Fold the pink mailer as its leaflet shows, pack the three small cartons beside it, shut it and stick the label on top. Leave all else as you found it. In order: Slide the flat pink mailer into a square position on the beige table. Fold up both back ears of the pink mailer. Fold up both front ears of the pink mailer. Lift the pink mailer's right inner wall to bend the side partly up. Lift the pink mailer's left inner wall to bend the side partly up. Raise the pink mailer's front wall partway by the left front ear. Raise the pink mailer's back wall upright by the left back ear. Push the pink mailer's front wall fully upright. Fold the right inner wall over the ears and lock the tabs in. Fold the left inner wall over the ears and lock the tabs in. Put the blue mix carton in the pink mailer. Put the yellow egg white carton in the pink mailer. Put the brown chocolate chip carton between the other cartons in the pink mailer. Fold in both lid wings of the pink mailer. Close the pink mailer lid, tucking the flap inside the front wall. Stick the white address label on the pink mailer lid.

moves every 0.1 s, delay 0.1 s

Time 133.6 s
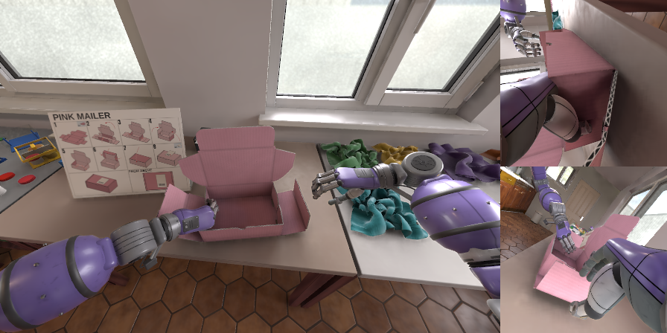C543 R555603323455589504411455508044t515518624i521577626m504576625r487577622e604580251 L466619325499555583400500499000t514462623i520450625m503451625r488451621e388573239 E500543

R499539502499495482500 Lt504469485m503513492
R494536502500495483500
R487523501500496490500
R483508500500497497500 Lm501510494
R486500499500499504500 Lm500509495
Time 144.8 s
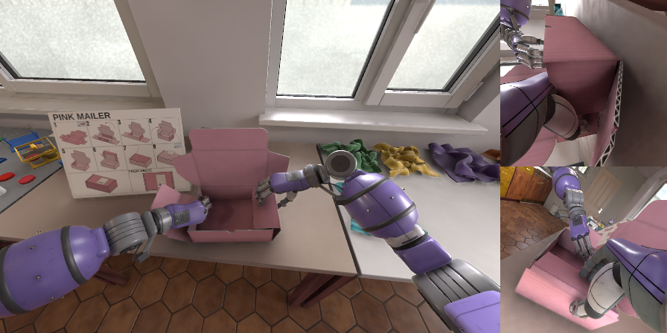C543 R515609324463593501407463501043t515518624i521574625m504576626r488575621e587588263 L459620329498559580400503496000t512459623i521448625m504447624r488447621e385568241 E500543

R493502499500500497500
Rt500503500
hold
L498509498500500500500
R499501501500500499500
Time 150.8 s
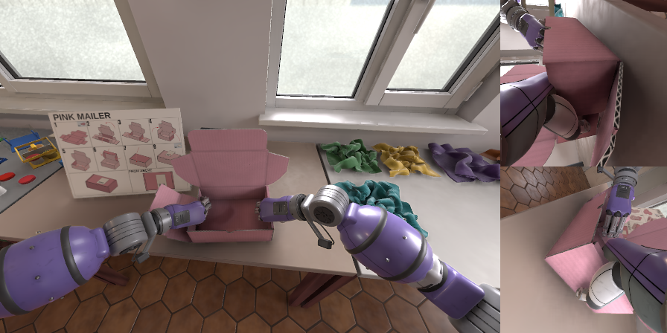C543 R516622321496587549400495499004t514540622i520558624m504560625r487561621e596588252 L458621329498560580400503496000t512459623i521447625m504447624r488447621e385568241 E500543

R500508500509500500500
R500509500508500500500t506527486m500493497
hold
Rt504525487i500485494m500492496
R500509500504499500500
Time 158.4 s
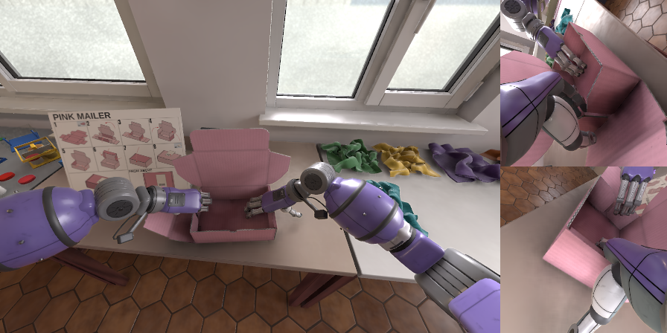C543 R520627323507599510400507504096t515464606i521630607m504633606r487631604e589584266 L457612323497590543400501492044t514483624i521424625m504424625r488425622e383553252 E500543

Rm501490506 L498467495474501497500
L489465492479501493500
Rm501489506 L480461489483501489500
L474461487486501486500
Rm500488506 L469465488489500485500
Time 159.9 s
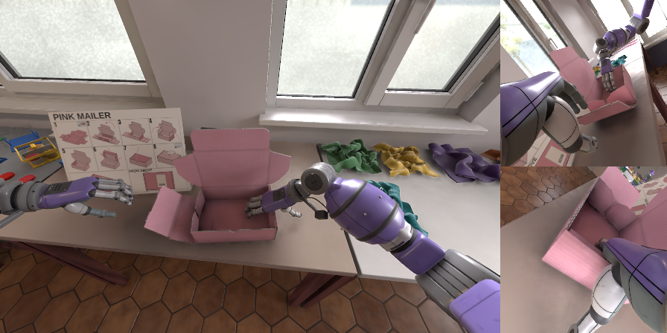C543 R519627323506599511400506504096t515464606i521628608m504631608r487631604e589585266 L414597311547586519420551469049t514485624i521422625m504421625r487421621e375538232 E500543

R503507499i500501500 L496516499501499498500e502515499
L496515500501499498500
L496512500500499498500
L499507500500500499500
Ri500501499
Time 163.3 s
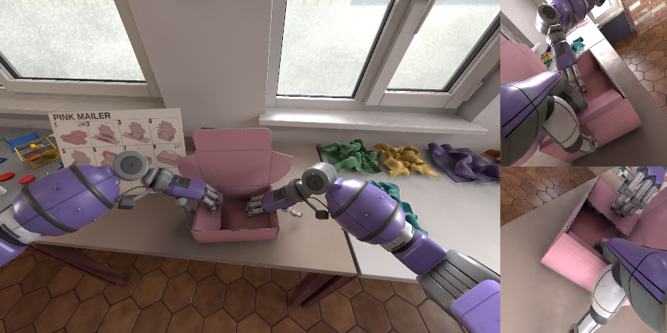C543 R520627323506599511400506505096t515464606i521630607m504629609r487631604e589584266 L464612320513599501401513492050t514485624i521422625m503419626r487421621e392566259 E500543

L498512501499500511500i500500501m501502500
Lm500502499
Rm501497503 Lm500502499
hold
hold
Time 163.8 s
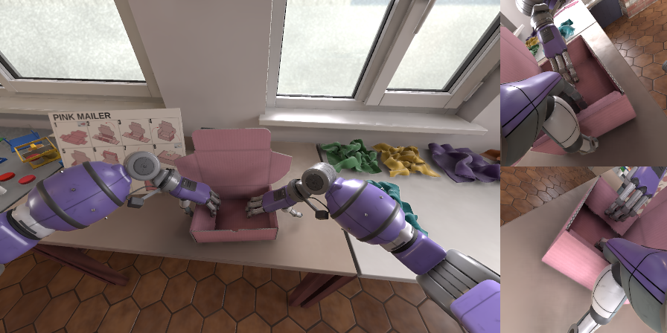C543 R520627323506599511400506505096t515464606i521630607m504631608r487631604e589584266 L463616320500600500400500492049t514485624i521421626m504421625r487421621e394566263 E500543

Ri500499500
Lm500501500
L499503501500500501500t501495500i500501499m500500501r500505500
L498506502500500503500
Rm502495504 L498509503500500504500t500495500i500501500r500505500
L497510503500500505500t500496500r500499500
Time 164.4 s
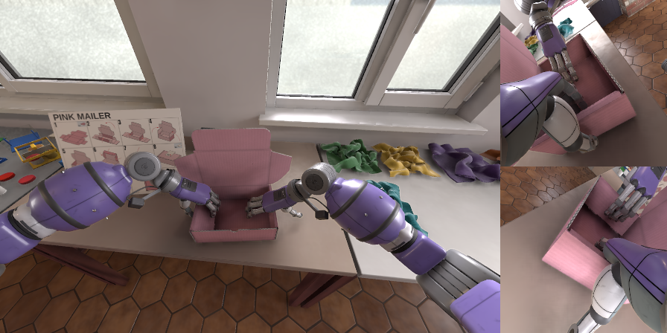C543 R520627323507599511400506504096t515464606i521630607m504631608r487631604e589585266 L462617320498600500400498492045t515482624i521422625m504421626r487424621e394566263 E500543

L497508503t500496500m500500499
L497506502t500496500
Rm502494504 L498504501t500496500
L498503501t500496500
L498503501500500499500t500496500
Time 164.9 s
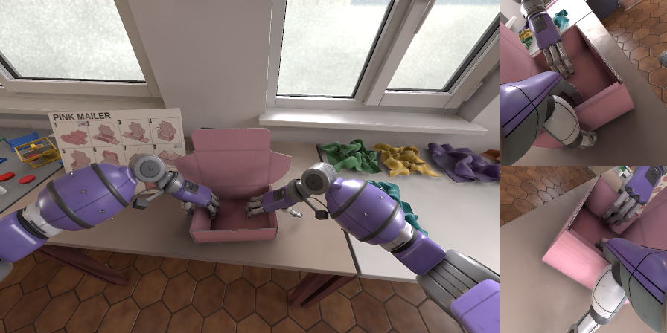C543 R520627323507599511400506505096t515464606i521630607m504631608r487631604e589585266 L461620321494600500401494492040t515476624i521422626m504421625r487423621e395567264 E500543

L497503501t500496500
Rm502494504 L497503501500500499500t500497500
L498502501500500499500t500497500
Rm502493504 L498502500500500497500t500497500
L497501500500500495500t500497500
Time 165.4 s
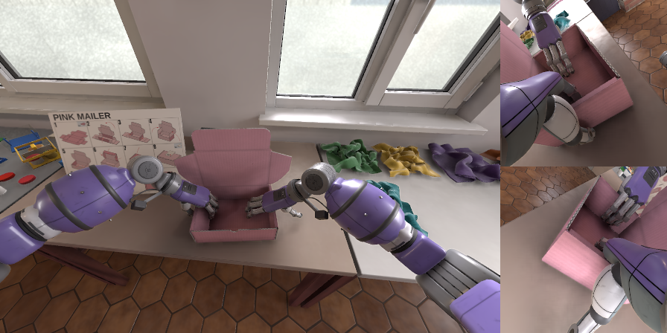C543 R520627323507599511400506505096t515464606i521630607m504631608r487631604e589584266 L460621321496600500400496492034t515471624i521422626m504421625r487423621e395567263 E500543

L497500501500500493500t500497500e496498495
L498500501500500492500
L497499500500500492500t499497500i500501500r500501500
Rm502493505 L497499500501500492500t499497500r500501500
L497499500501500492500t500497500r500501500
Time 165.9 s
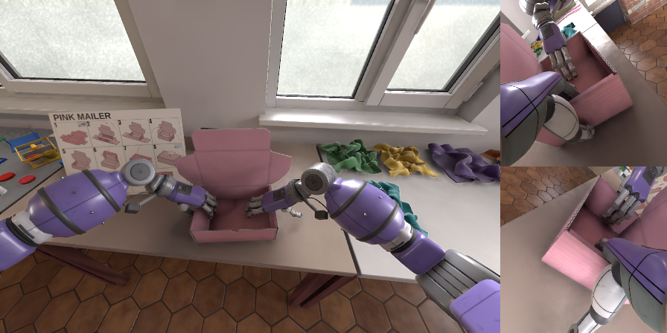C543 R520627323507599511400506504096t515464606i521629607m504631607r487631604e589585266 L460621321508600500401508492031t515467624i521421626m504420625r487422622e393567260 E500543

L497499501500500492500t500497500r500501500
L498499501500500493500t500497500
Lt500497500r500501500
L499500500t500497500
Rm502492505 Lt500497498i500503499
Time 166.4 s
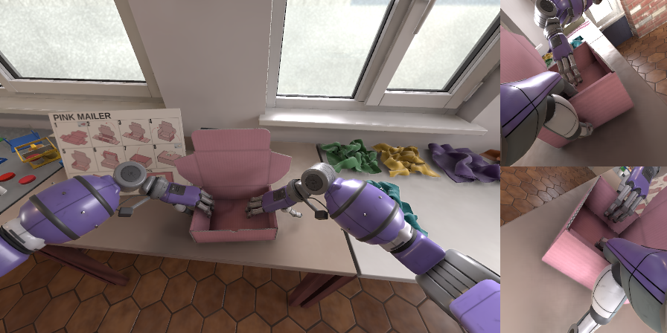C543 R520627323507599511400506504096t515464606i521630607m504631608r487631604e589585266 L459621321521598501402521493027t515463625i521421626m504420625r487421622e393569257 E500543

Lt502485494i500511498m500505499r500503499
Lt503475488i499518497m500509499r501505499
L502501501500500504500t504471485i499519496m500509498r501506499
Rm501492506 L504502501500500509500i499519496
L505504501499500512500m500507498
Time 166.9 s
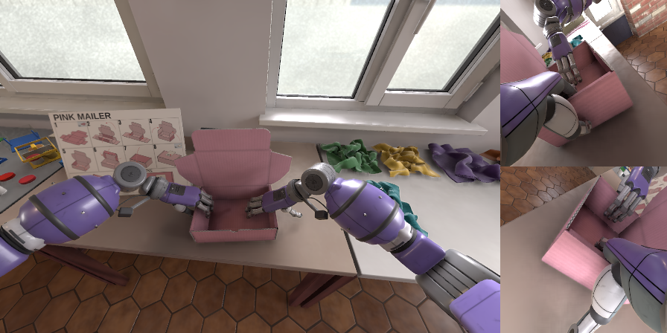C543 R520627323507599511400506504096t515464606i521630607m504631608r487631604e589585266 L459621321518598501402518493020t515459623i521425625m504423625r488423621e393569258 E500543

Rm502491506 L506505501499500511500r500504500
L504505501499500505500t504471485i500516496
Rm502492505 L501505501499500498500i500515497m500504500
L500504500500500495500
L500504500500499494500
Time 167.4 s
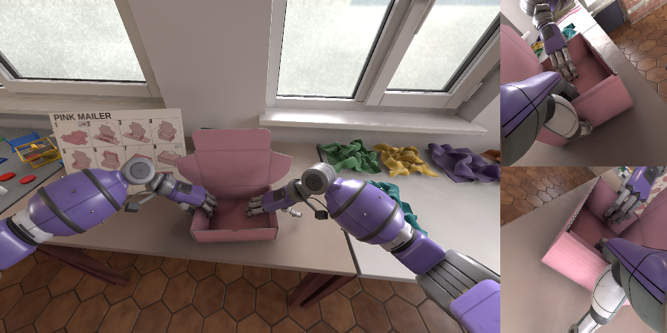C543 R520627323506599511400506505096t515464606i521630607m504630609r487631604e589585266 L460621321508600501401508493019t516461624i521427624m504425624r488425621e394568261 E500543

L500503500500499493500
L500502500500500493500
Rm503493504 L500501501500500493500
L500500501500500494500m500505499r500505499
L501499501500500496500
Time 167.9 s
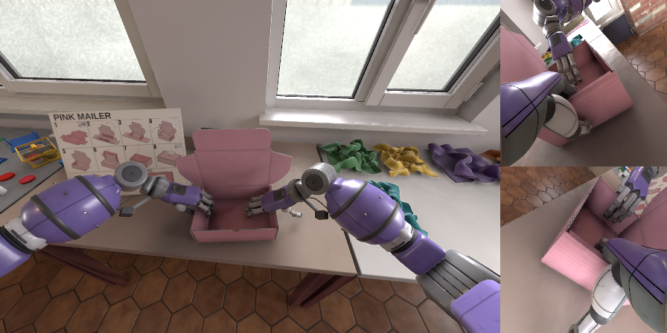C543 R520627323506599511400506504096t515464606i521630607m504629609r487631604e589585266 L459621321520598502402520493017t516458623i521427625m504425624r488425622e393569257 E500543

Rm502495504 Lt503473486i499516496m500506498r500505499
Lm500506499
Lr500504499
Rm502496504 Lr500504499
Rm502497503 Lt503474486i500513497
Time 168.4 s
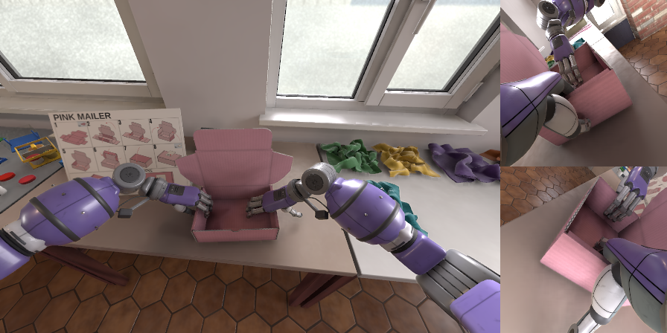C543 R520627323506599511400506505096t515464606i521630607m504628609r487631604e589585266 L459621321523597502403523493011t515455622i521430624m504429624r488428621e393570257 E500543

hold
Lt503473486m500503499
Rm502498503 Lm500503499r500503500
Li499512497
Rm502499503 L503498500500500499500i499513497m500503499
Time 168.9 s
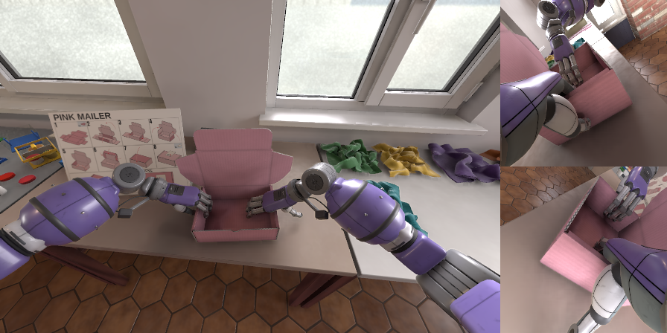C543 R520627323506599511400506505096t515464606i521630607m504629609r487631604e589584266 L459621321523597502403523493009t515455622i521432624m504430624r488429621e393570257 E500543

L502498500500500496500r500504499
Rm502499503 L501497501501500494500
L500496501501500493500t504473486m500504499
Rm502499503 L500495501501500492500i500513496
Rm502499502 L500495501500500492500t503473486m500504499r500504499
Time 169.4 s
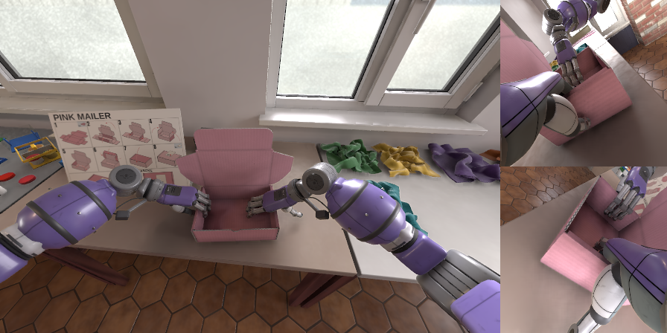C543 R520627323506599511400506505096t515464606i521630607m504630608r487631604e589584265 L458621321531595503405531493007t515454623i521434624m504432623r487431621e393571255 E500543

Rm502499502 L499494502501500491500e499501498
Lt504471485i500511497m500502500
Rm501498503 Lt504470484i500510498m500501500
hold
Rm501497504
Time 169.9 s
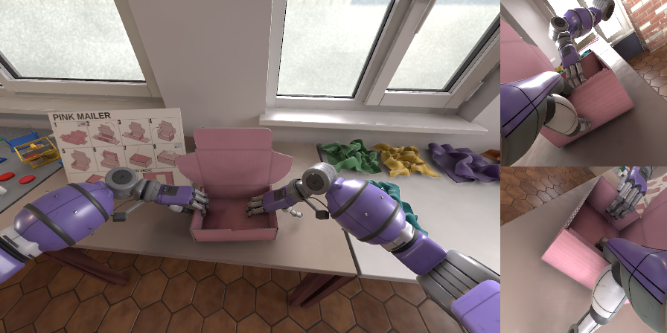C543 R520627323506599511400506505096t515464606i521630607m504632607r487631604e589584265 L458620321536593503407536493007t515456624i521434624m504433624r487432621e392571254 E500543

Rm501496504 L501496500500501497500
L501496501500501502500
L501495501500501507500
Rm501495504 L501495501499501510500
L501496502499500512500t504469484i499512497m500503499
L501497502499500513500t504471484m500504499
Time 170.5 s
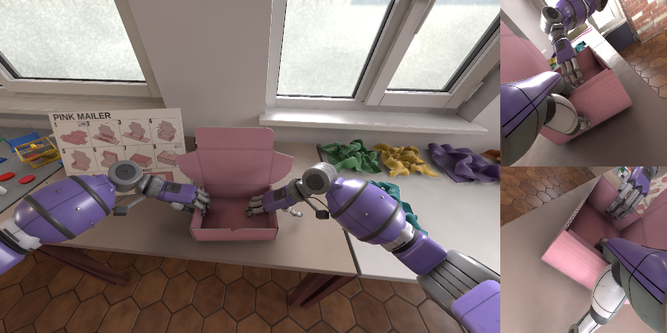C543 R520627323506599511400505505096t515464606i521630607m504632607r487631604e590584265 L458619322520598501402520493005t515453623i521434625m504432624r487431621e392567258 E500543

L501498501499501512500t504472485i499513496
Rm502494505 L501498501500501508500
L500498501500500503500
Li500514496
Lt503472485
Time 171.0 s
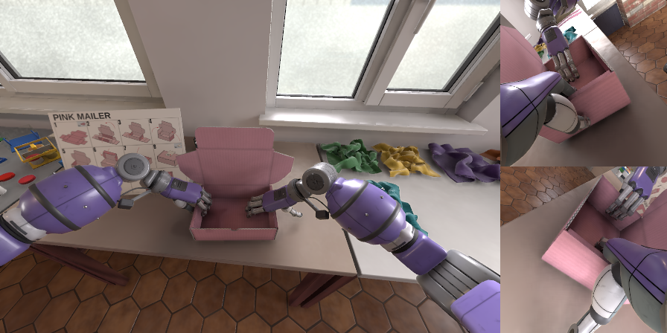C543 R520627323506599511400505505096t515464606i521630607m504632607r487631604e589584265 L457618322509600500401509494004t515452623i521434625m504432624r487431621e393566261 E500543

Rm502493505 L500500501500500501500
L501503501500500507500
L501507501500500512500
Rm502492505 L501508501502500512500
L501508501504500509500
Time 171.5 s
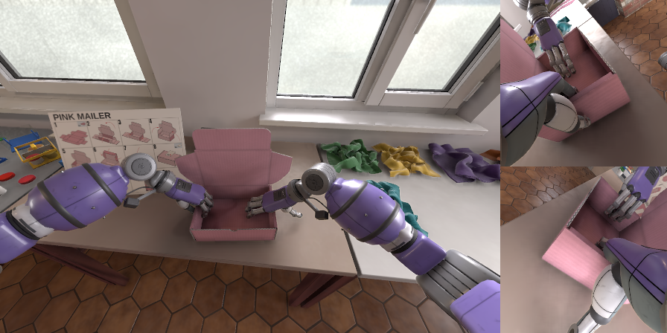C543 R520627323506599511400506505096t515464606i521630607m503632608r487631604e589585265 L457620322498600501400498495004t515452623i522434625m504433623r487432620e394566262 E500543

L500511500506500506500
Rm503492505 L499513499507499503500
L499514499510500501500t504470484i499515495m500505499
Rm504492505 L499516498513501500500
Rm504491505 L498516498517501498500
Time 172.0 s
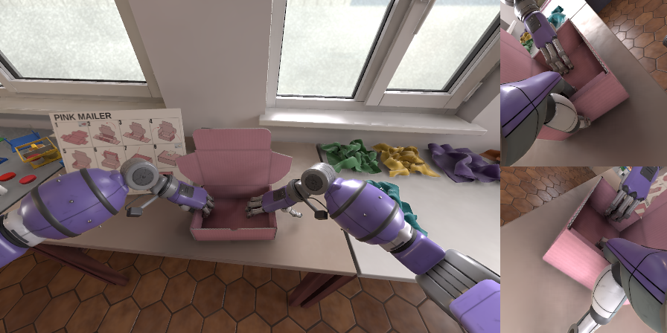C543 R520627324507599511400506505096t515464606i521630607m503631608r487631604e589585266 L458621323492598520400494494003t515452623i522435624m504433623r487432621e391565259 E500543

L497515497519502495500
Rm505491505 L497515497521503494500e486497473
L498515497522502495500
L499514497518501497500
L499513498512501500500
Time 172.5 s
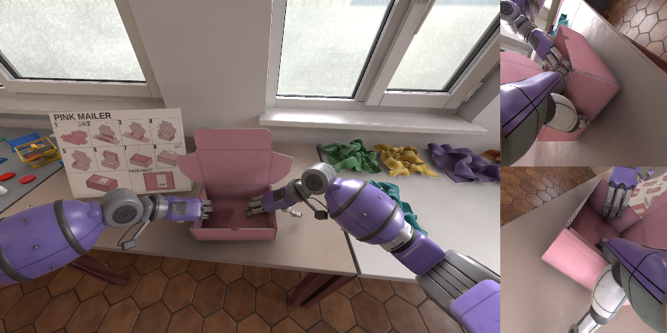C543 R520627323507599511400506505096t515464606i521630607m503630608r487631604e589585266 L458622322502585552400505496003t513451623i522434624m504432624r487431621e385563247 E500543

L499513499510501501500
L499515499509500501500
Rm504492505 L499515499507500502500
hold
L499515500505501502500
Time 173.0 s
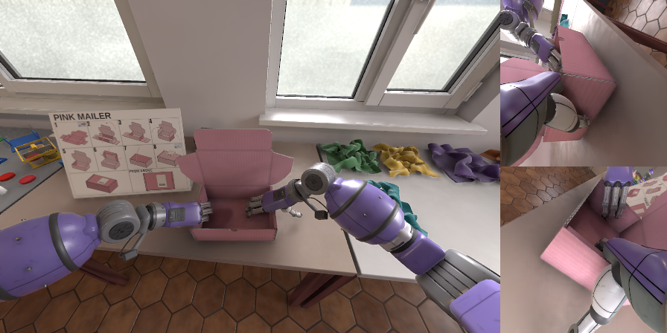C543 R520627323507599511400506505096t515464606i521630607m504630608r487631604e589585266 L458622322503579561400506496004t515452623i522434624m504432624r487430621e383563243 E500543

hold
Rm504493506
hold
Rm503493505 L499514500t504476488i498512497m500505498r501503500
R503505498498500496500 L499509501503502502500t501491496i499505499m500502499r500501500
R505503498498501497500 L501502502500503502500t500501500i500499500m500499500r500499500
R507500499499501498500 L501497503494501502500m500499500
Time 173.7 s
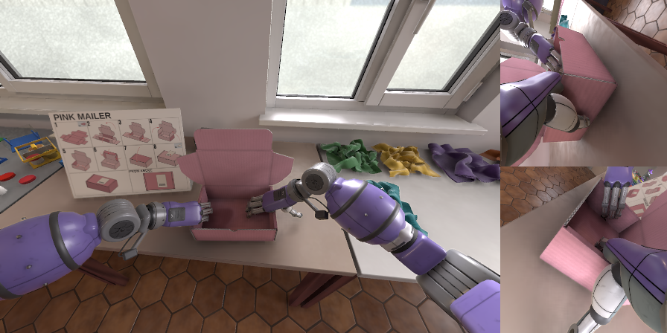C543 R520627323506599510400506506096t515464606i521630607m505630609r487631604e590584265 L458622322503581559400506498005t514453623i522433625m504431625r487430621e384562245 E500543

R507495499499502499500m501493504 L501491504486499502500t500501500i501499500m500498500r500498500
R504480499499501500500 L501479503480499502500t500502500i500499500m500498500r500497500
R500463500500500502500m499499500 L502466500477500502500t500506500i500495500m500495500r500495500
R498455500500500503500m498505496 L499459497477500501500t501520500i499487500m500490500r500490500
R499454499500500504500m497506496 L497455494478500498500t501526501i499483501m500485501r500486500
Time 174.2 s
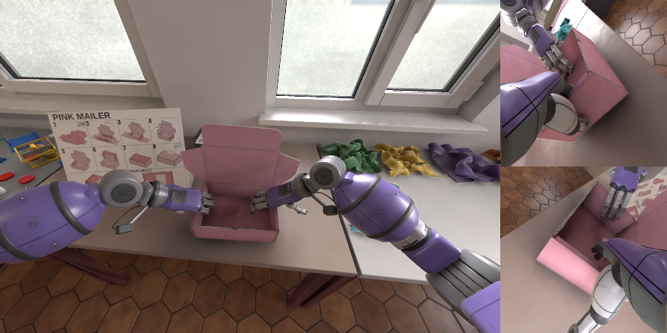C543 R522618322505599510400504507096t515464606i521629607m507624613r487631604e593582265 L459614322501594534400502497012t514456624i522430625m504428625r487426621e386560253 E500543

R511462496500504505500m498505497 L491461491484494494500t500528501i499481501m500482501r500483500
R526470491499510506500 L486469488490486493500t500521500i499487500r500487500
R536477486498514506500 L483475486494480493500i500495500m500494500r500494500
R540479485498515507500 L482477485496478492500i500501500m500500499r501500500
R540481486498514507500 L482479486497478492500i500503500m500503500r500503500
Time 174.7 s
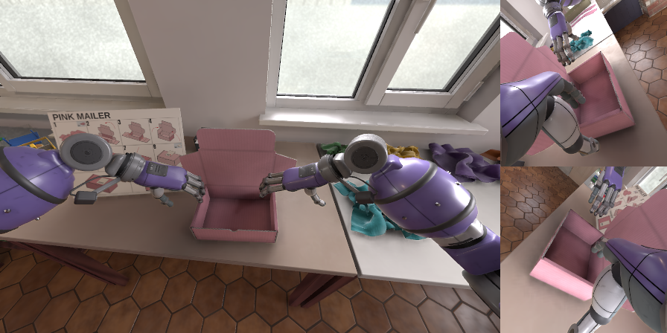C543 R531598319496599509402494520096t515464606i521629607m504630609r487631604e603575260 L453594316508599509403510478068t515490625i521407626m504407626r487406622e382552250 E500543

R540480486498515506500 L483480487497479493500i500504500m500504500r500504500
R540480485497515506500 L489487492498487496500i500504500m500504500r500504500
R538482486497514506500 L496495497i500504500m500504500r500504500
R525489492499509504500 Lr500503500
R508496498 L500502501500500500500r500502500
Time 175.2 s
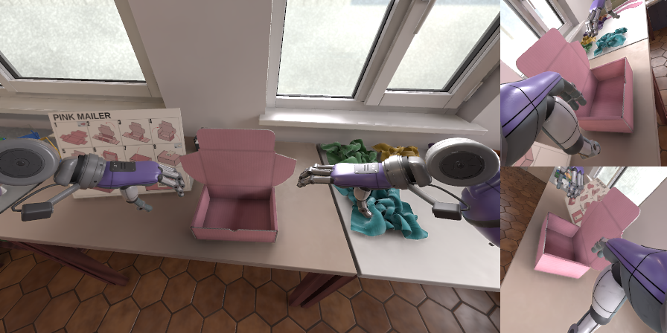C543 R552587311486599508413484547096t515464606i521629607m504630609r487631604e621560238 L447586310515599509414517451064t515492624i521413626m504412625r487412622e376540236 E500543

hold
L500501500
hold
hold
R501500499
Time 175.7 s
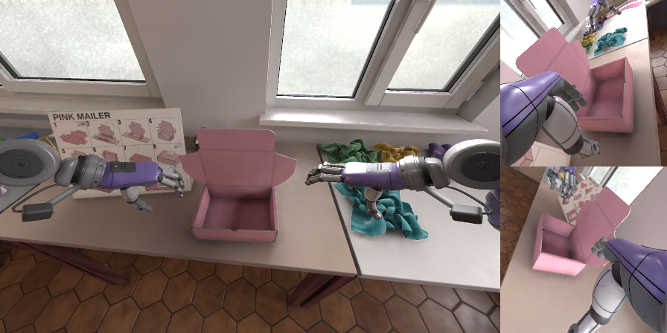C543 R554586310485599508415483549096t515464606i521629607m504630609r487631604e622558236 L447586310515598509415517451063t515492624i521414626m504414625r487413622e376540236 E500543

hold
R500500499 L500500499
hold
hold
hold
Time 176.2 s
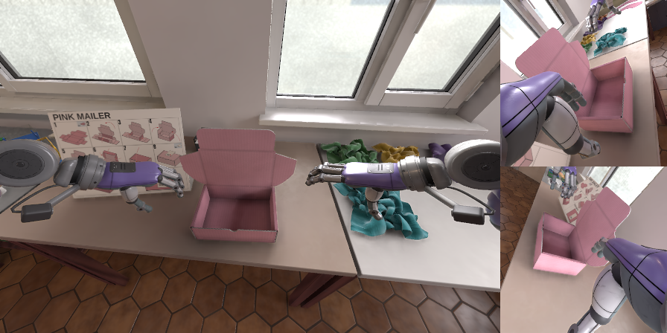C543 R555586310485599508414483549096t515464606i521629607m504630609r487631604e622557235 L447586310515599509414517451063t515492624i521414626m504414625r487413622e376540236 E500543

E506499
E527495
E559490
E593484
E619480
E631478
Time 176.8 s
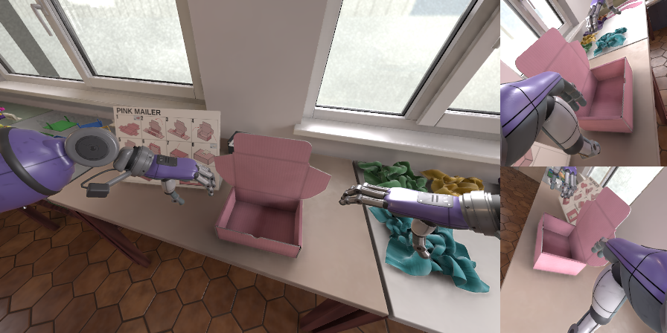C541 R574587293488599512430483570096t515464606i521629607m504630609r487631604e620558203 L470587321517599505405517475063t515492624i521414626m504414625r487413622e382541268 E515540

E628479
E609482
E578487
hold
hold
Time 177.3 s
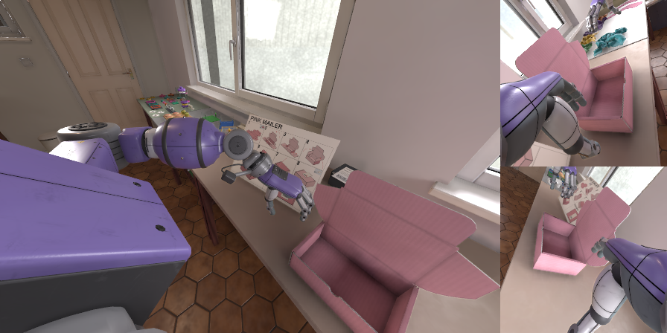C535 R598589238497599517483483597096t515464606i521629607m504630609r487631604e583560138 L529589321516599494408517535063t515492624i521414626m504414625r487413622e426543328 E550535

hold
hold
hold
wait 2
L511508500505508498500
L523517499510517497500e527523510
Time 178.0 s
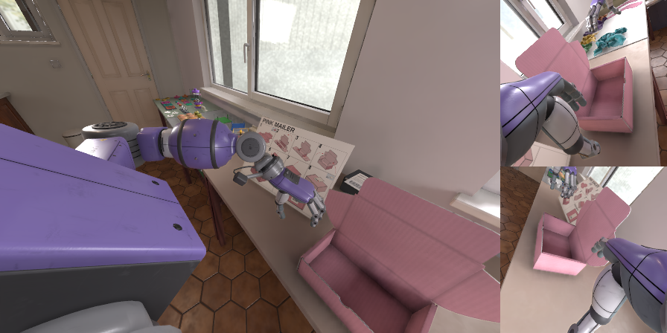C535 R598589236497599517485483597096t515464606i521629607m504630609r487631604e581561137 L531589320516599494409517537063t515492624i521414626m504414625r487413622e429543330 E552534

L528521499513520496500e534529509
L528519499513520496500e533526507
L527520498513520496500
L526521499514519495500
L521526500514514491500
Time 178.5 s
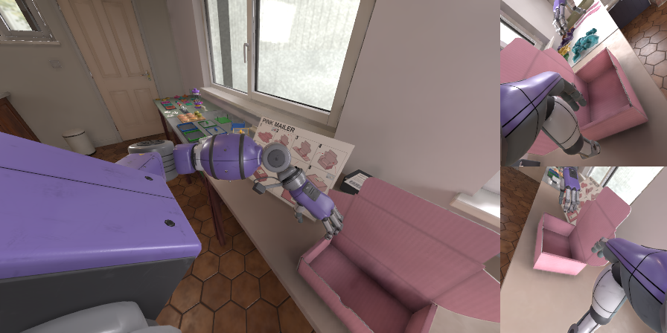C535 R598589236497599517485483597096t515464606i521629607m504630609r487631604e581560137 L545599320523597508428511569063t515492624i521414626m504414625r487413622e445556334 E552534

L516531501514508487500
L512537502515503483500
L509538502514501482500
L505535501511500484500
L502531501508500488500
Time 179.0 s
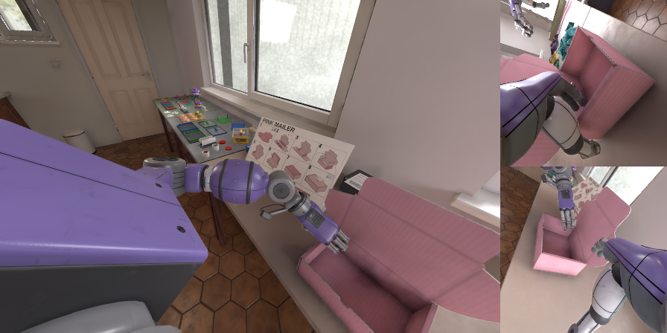C535 R598589236497599517485483597096t515464606i521629607m504630609r487631604e581560137 L555616322547583528441506581063t515492624i521414626m504414625r487413622e447566331 E552534

L500522500505500493500
L499516500
L499513500501500499500
L499517501502500499500
L498517501
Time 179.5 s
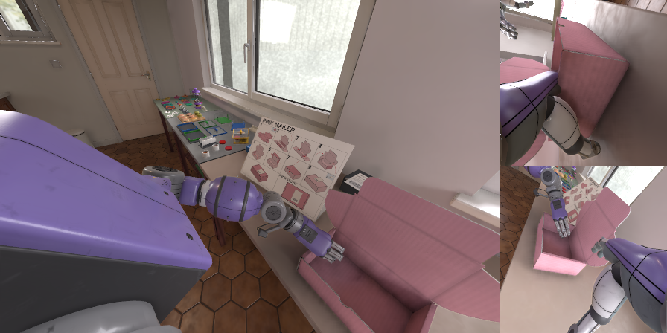C535 R598589236497599517485483597096t515464606i521629607m504630609r487631604e582561137 L556625322557574534442507581063t515492624i521414626m504414625r487413622e446571329 E552534

hold
hold
hold
hold
hold
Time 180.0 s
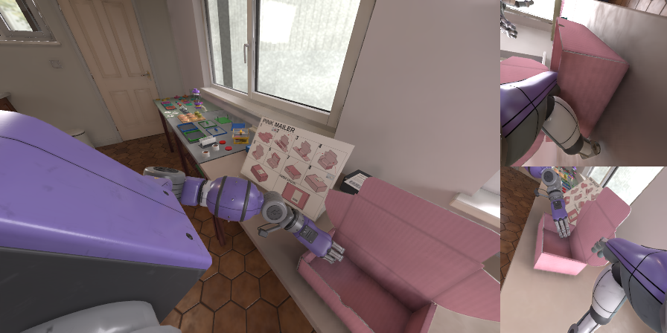C535 R598589236497599517485483597096t515464606i521629607m504630609r487631604e582561137 L556626322556576533442507581063t515492624i521414626m504414625r487413622e446571329 E552534

R501500502
R502500503
hold
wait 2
L499500502502500500500
L499485502500500503500
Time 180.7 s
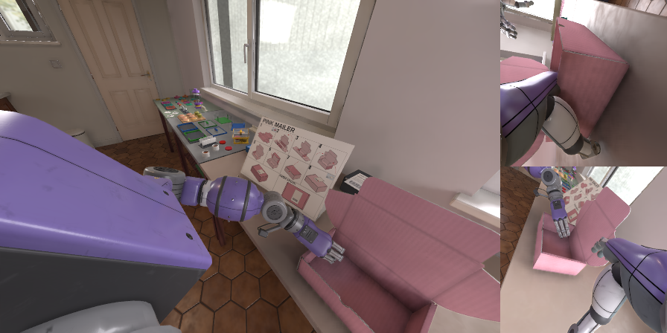C535 R598589236497599517485483597096t515464606i521629607m504630609r487631604e582561138 L556626322556576533442507581063t515492624i521414626m504414625r487413622e446571329 E552534

R500499501 L500471501496500505500
L497465499492500510500
L494465498490500513500
L493467498490500514500e510483509
L490471498489498514500
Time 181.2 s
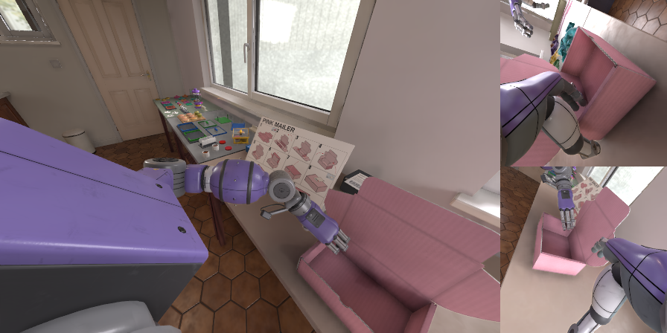C535 R598589236497599517485483597096t515464606i521629607m504630609r487631604e582561137 L553611321540589522441506580063t515492624i521414626m504414625r487413622e449563333 E552534

L487475499489495511500
L482478500489491508500
L478483501490487505500
L476485502490485503500
L476486502490485503500
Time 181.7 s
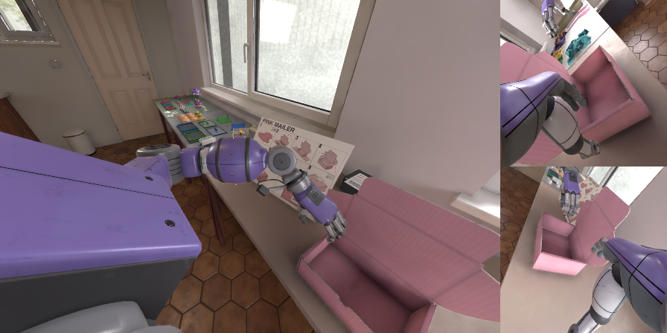C535 R598589236497599517485483597096t515464606i521629607m504630609r487631604e582561137 L545600320524597510430510570063t515492624i521414626m504414625r487413622e445557334 E552534

L475485502490484503500
L475485501490484503500
L475485501490485503500
L477486502491486503500
L486492501494491502500
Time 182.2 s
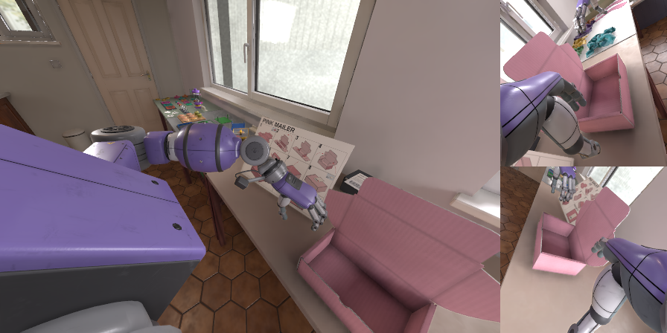C535 R598589236497599517485483597096t515464606i521629607m504630609r487631604e582561137 L531591321518598498412517545063t515492624i521414626m504414625r487413622e429544330 E552534

hold
hold
L500500501
hold
hold
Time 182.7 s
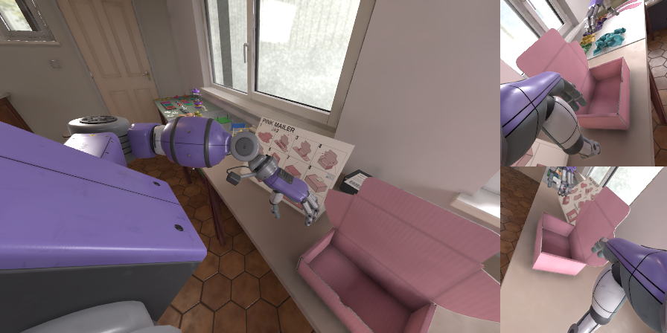C535 R598589236497599517485483597096t515464606i521629607m504630609r487631604e582561137 L527589321516598494409518536063t515492624i521414626m504414625r487413622e425539328 E552534

hold
hold
R500501499
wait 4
B500501500
B500502499
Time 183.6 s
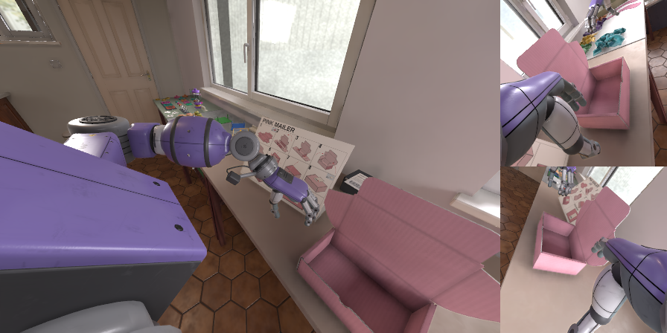C535 R598589236497599517485483597096t515464606i521629607m504630609r487631604e581561137 L527589321516598494409517537063t515492624i521414626m504414625r487413622e425539329 E552534

B500504499
B500505499
B500507499
B500508499
B500509499
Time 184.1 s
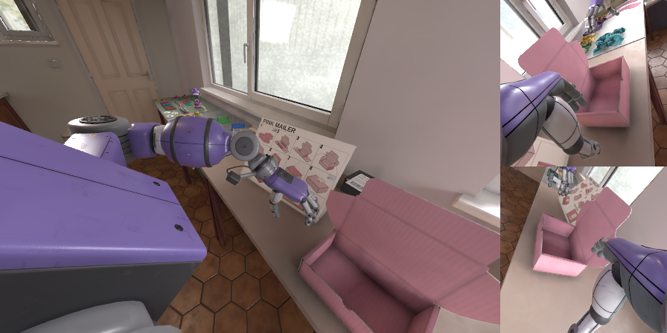C535 R598589236497599517485483597096t515464606i521629607m504630609r487631604e581561137 L527589321516598494409517537063t515492624i521414626m504414625r487413622e425539329 E552534

B499510499
B499511498
B500513498
B500514498
B500515498
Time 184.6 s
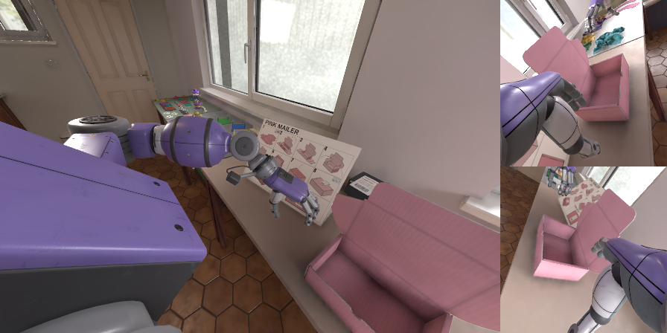C535 R598589236497599517485483597096t515464606i521629607m504630609r487631604e582561137 L527589321516598494409517537063t515492624i521414626m504414625r487413622e426539329 E552534

B500516498
B499517497
B499519497
B500520497
B500521497
